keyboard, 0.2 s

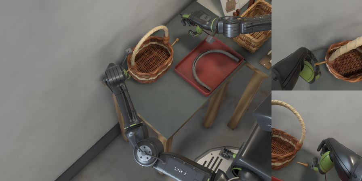R 166 1197 941, -45 87 20, -61 -46 65, 13, tips 18 27 107, 18 67 108, 6 43 74, -10 40 66, -21 39 60. L -104 1234 736, 46 86 20, 74 -25 -62, 2, tips 19 -34 106, 19 -57 108, 6 -45 62, -10 -43 56, -22 -42 51. Camera 2088, -4 88 47, 100 5 0

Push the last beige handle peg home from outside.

R> a12 f33 w20 k8 q2 l7 x1 L> x2
